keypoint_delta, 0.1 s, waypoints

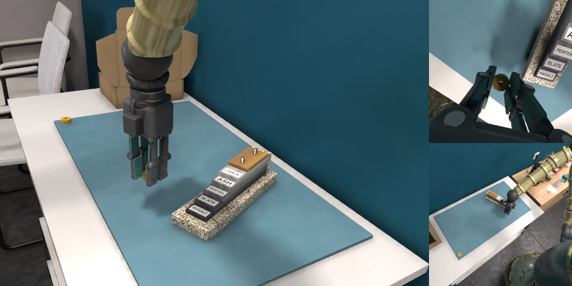R -108 406 681, 0 100 1, 82 1 -58, 27. Base. Camera 515, 2 45 89, 100 -5 0

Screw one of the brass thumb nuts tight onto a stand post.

R621480573514501493494500507 B500500500
